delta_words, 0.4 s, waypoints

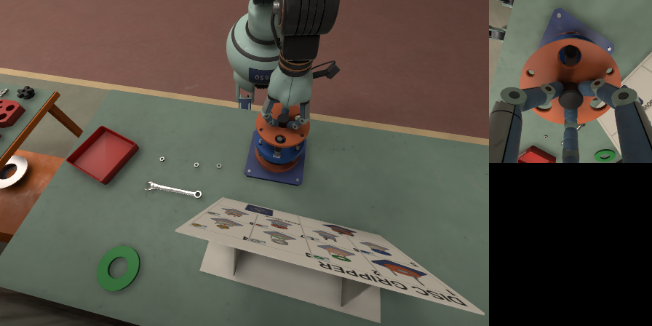R 86 435 355, 0 100 0, -20 0 -98, 23, tips 0 -19 145, 17 10 146, -18 11 146. Base. Camera 614, -2 88 48, 100 2 0

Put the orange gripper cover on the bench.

R right 11 up 2 near 8 tipaway 0 close 15t500523486i470483478m531482478
